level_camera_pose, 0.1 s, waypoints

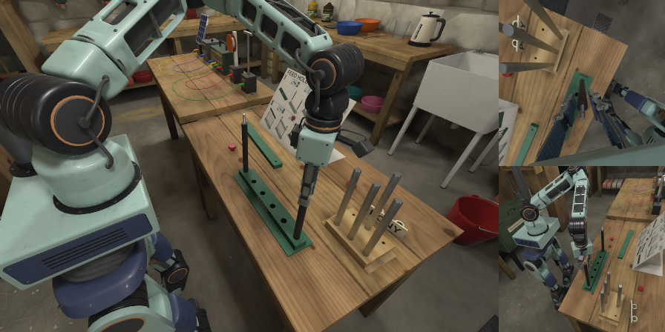R 131 400 369, 0 100 0, -44 0 -90, 30. Base. Camera 621, -1 65 76, 100 1 0
R533600342500600500456500410030 B500500500

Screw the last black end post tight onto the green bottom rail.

R532600342500600500457500410034 B501499500
